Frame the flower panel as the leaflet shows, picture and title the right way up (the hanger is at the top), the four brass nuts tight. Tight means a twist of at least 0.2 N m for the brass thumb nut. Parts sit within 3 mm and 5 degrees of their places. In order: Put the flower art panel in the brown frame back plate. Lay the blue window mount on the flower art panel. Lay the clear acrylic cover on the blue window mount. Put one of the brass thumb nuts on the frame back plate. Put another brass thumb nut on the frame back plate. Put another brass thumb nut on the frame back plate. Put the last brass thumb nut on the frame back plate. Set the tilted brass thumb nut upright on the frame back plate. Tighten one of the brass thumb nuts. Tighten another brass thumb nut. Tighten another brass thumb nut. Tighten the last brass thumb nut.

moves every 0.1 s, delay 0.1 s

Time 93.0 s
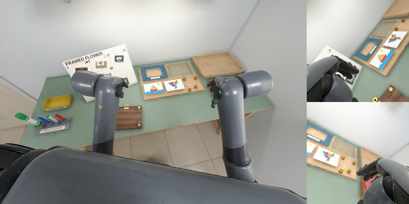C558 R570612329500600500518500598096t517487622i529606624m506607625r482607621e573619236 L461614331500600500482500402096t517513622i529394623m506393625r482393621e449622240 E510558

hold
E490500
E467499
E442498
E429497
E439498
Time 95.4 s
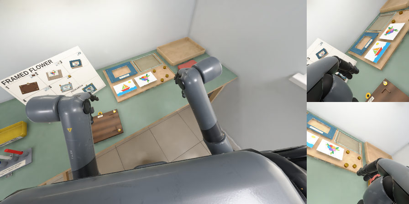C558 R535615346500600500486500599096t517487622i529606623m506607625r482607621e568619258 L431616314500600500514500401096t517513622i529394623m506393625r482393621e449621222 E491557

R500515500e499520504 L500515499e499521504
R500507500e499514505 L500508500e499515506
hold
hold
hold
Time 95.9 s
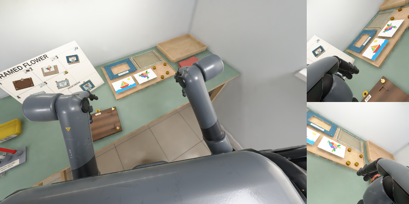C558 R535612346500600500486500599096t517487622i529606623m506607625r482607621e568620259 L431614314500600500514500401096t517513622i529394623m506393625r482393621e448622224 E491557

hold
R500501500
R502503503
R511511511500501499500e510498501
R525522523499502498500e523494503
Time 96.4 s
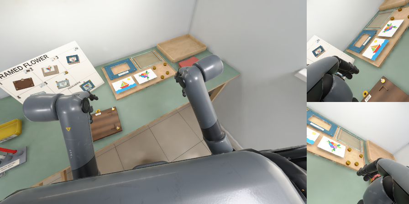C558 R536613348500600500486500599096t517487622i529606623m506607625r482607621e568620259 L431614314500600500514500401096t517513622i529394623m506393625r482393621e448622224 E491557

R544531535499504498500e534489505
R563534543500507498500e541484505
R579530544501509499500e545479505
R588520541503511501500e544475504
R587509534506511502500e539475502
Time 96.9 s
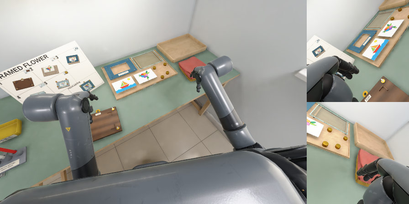C558 R568629367503600498497502600096t517487622i529606623m506607625r482607621e586612262 L431614314500600500514500401096t517513622i529394623m506393625r482393621e448622223 E491557

R573500525506510502500e529479500
R549496515505507501500e518486500
R523496507503504500500e508494499
hold
hold
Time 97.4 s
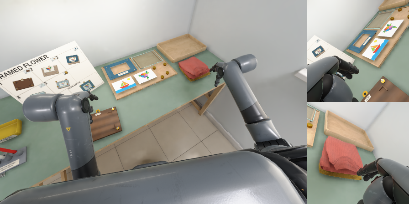C558 R595630377500600505511495599096t517487622i529606623m506607625r482607621e599603263 L431614314500600500514500401096t517513622i529394623m506393625r482393621e448622224 E491557

hold
hold
L500500501
L501502506501502500500e491500501
L502505513501504501500e480501501
L502507520502506502500e470500503
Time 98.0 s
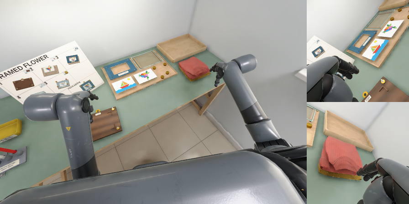C558 R595629377501600505511495599096t517487622i529606623m506607625r482607621e599603263 L431614314500600500514500401096t517513622i529394623m506393625r482393621e447622224 E491557

R500500500 L501510525502507501500e461498505
L500513527501507501500e454495506
L496515526501507500500e450490506
L491516525500506499500e449486506
L486514522499504499500e452483507
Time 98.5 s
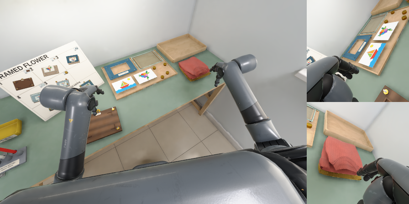C558 R595630377501600505511495599096t517487622i529606623m506607625r482607621e599603263 L432620328497600502500502400096t517513622i529394623m506393625r482393621e425620227 E491557

L484512518499501498500e457481507
L483509515499500498500e465482505
L485505511e474484504
L490502506500499499500e484489502
L495501502e493495500
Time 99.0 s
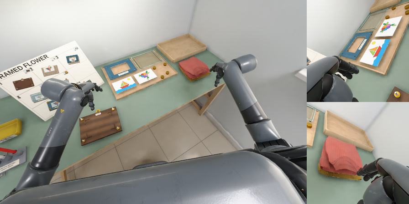C558 R595629377501600505511495599096t517487622i529606623m506607625r482607621e600603263 L424626338499600500496500400096t517513622i529394623m506393625r482393621e404611232 E491557

hold
hold
hold
Rt500498500i500503499m500501500
Rt500492496i501510495m500506497r500503499
Rt500484491i502516490m500514491r499509495
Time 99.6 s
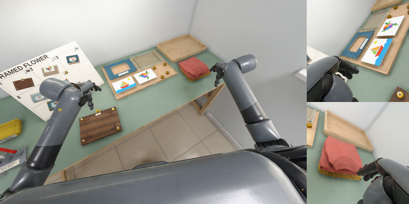C558 R595630377501600505511495599096t517486621i529608623m506608625r482607621e599603263 L423627338500600500497500400096t517513622i529394623m506393625r482393621e402609232 E491557

Rt500480488i502519486m500516489r498518488
Rt500484489i502515488m500517487r498519486
Rt500490492i501509491m500512490
Rt500496496m500507494r499507493
hold
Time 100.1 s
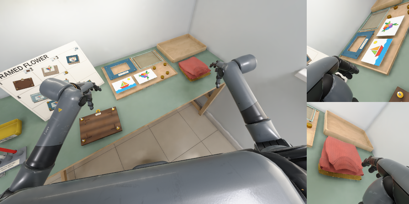C558 R595630377501600505511495599096t517464607i532629608m506630609r480628606e599603263 L423627338500600500497500400096t517513622i529394623m506393625r482393621e402609232 E491557

Ri500501499r500502498
Lm500503500
Lm500519498r501513502
Lm500547484r504545493
Li500501500m500556461r505560469
Lm500540455r503548451
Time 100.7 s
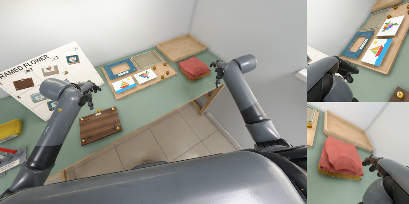C558 R595630377501600505511495599096t517463607i532630606m506631607r479631604e599603263 L423627338500600500497500400091t517513622i529394623m506416621r484411622e402609232 E491557

Lm500516468r501522455
hold
Lm500501496
Lr500500497
B500500504
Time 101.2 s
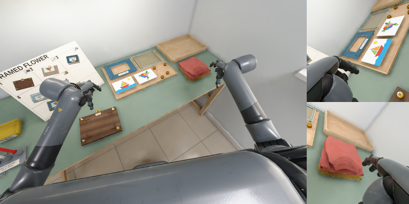C558 R595630377501600505511495599096t517463607i532630606m506631607r479631604e599603263 L423627338500600500497500400071t517513622i529395624m506456576r487460569e402609232 E491557

B501500515
B502500530
R498499501 L498500500 B503500544
B503500554
R498500501 B504500562
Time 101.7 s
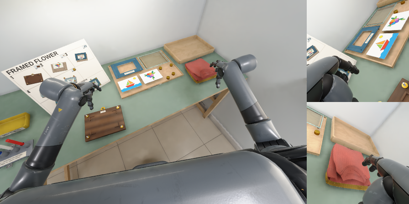C558 R595630377500600505511495599096t517463607i532630606m506631607r479631604e599603263 L422626338500600500497500400071t517513622i529395624m506456575r487460567e402609232 E491557

R499500500 L499500499 B504500569
B505500574
B505500576
R499500500 B505500575
B505500571
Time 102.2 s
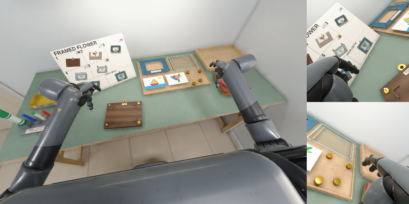C558 R595630377501600505511495599096t517463607i532630606m506631607r479631604e599603263 L422627338500600500497500400071t517513622i529395624m506456575r487460567e402609231 E491557

B504500565
B503500557
R501499499 B503500548
B503500535
R501500499 L501500500 B502500522
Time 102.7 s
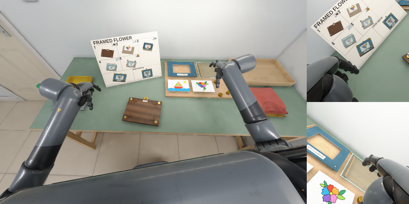C558 R595629377501600505511495599096t517463607i532630606m506631607r479631604e599603263 L422627338500600500497500400071t517513622i529395624m506456575r487460567e402609231 E491557

R502501499 L502500500
R503500499 L502499500
hold
hold
hold
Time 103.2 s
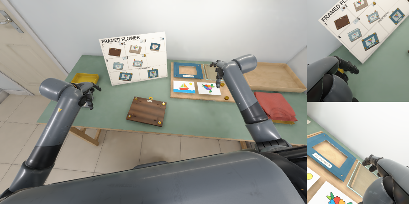C558 R595629377501600505511495599096t517463607i532630606m506631607r479631604e599603263 L423626338500600500497500400071t517513622i529395624m506456575r487460567e402609232 E491557

R499500500
L500500500
hold
hold
R499517500t500505503i499495505m500494505r501494505
R498535501t500508508i499489509m500489509r501489509
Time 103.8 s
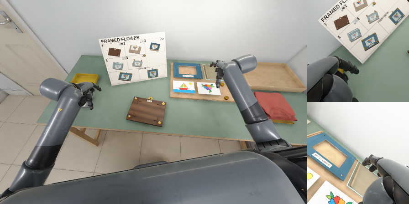C558 R595630377501600505511495599096t517463607i532630606m506631607r479631604e599603263 L423627338500600500497500400071t517513622i529395624m506456575r487460567e402609232 E491557

R497542501t500512509i499488510m500488510r501489510
R497539501t500513508i499488509m500489509r501489509
R498534500501499500500t500507504i500498501m500499499r500495503
R499529500t500497499i500498501m500498501r500497501
R500522500t500497499i500498502m500497502r500498501
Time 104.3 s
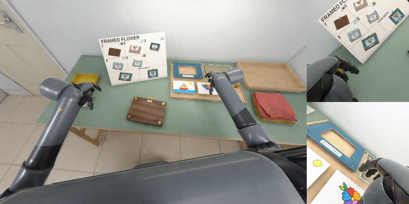C558 R594648377501600505510495599096t517477616i530616618m506617619r481617616e595607261 L423627338500600500497500400071t517513622i529395624m506456575r487460567e402609232 E491557

R499516500t500498499i500497502m500496503
R499510500t500502500m500497502
R500506500t500503500
Rt500504501
Rt500508504i500495503m500497501
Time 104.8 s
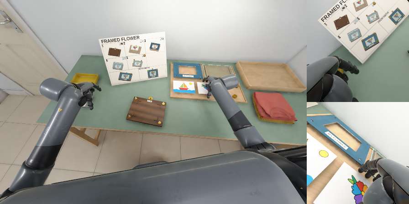C558 R594657377501600505510495599096t517477617i530614619m506614620r481614617e593609261 L423627338500600500497500400071t517513622i529395624m506456575r487460567e402609232 E491557

R500500500t500502501i500500501m500501500
Rm500501500
Rt500501501i500497502m500498502r500497502
Rt500507504i499490504m500491504r501492504
Rt500511505i498485504m500487503r501488504
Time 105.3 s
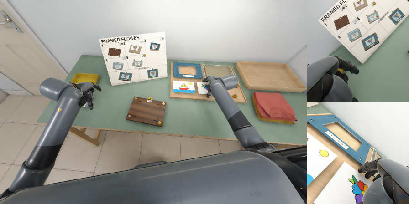C558 R594658377501600505510494599096t517481618i530613620m506614621r481614617e593609261 L423627338500600500497500400071t517513622i529395624m506456575r487460567e402609232 E491557

Rt500512504i500496502m500487502r501488502
Rt500501500i500503499m500494500r501493501
Rt500506502i500501499m500500501r500499500
Rt500511504i500496501m500500501r500498501
Rt500516505i500496501m500499501
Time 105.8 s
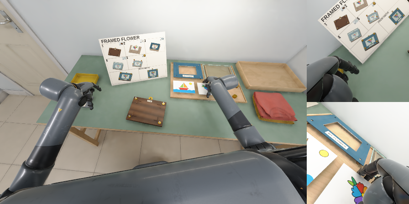C558 R594658377501600505510495599096t517483620i529606623m506603624r482603620e593609261 L423627338500600500497500400071t517513622i529395624m506456575r487460567e402609232 E491557

Rt500515504
Rm500497500r500498500
hold
Rr500498501
hold
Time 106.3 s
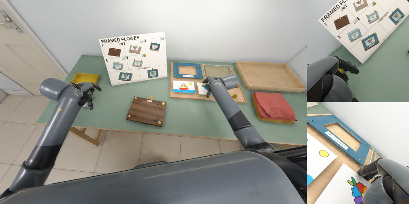C558 R594657377500600506510494599096t517485621i529605624m506604625r482605621e593609261 L423627338500600500497500400071t517513622i529395624m506456575r487460567e402609232 E491557

hold
R500500500
R500498500
R500496501
R500494500
R498488499
R494482497
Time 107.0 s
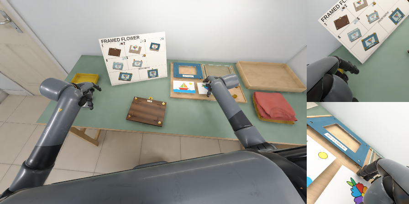C558 R593655377501600506510494599096t517485621i529604624m506604625r482605621e593609260 L423627338500600500497500400071t517513622i529395624m506456575r487460567e402609232 E491557

R484477494500501500500
R474477490
R463481486500501500500
R456486483499502500500
R453492482499502500500
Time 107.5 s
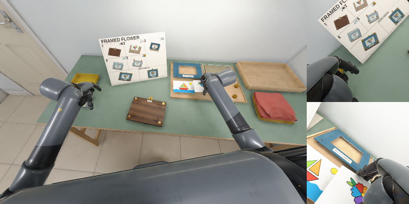C558 R580645372501600506512494599096t517486621i529604624m506605625r482605621e592610258 L423627338500600500497500400071t517513622i529395624m506456575r487460567e402609232 E491557

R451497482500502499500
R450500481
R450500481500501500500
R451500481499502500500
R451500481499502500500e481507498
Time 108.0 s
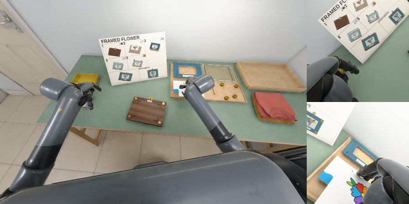C558 R553643362502600506515494599096t517486621i529604624m506605625r482605621e582616253 L423627338500600500497500400071t517513622i529395624m506456575r487460567e402609232 E491557

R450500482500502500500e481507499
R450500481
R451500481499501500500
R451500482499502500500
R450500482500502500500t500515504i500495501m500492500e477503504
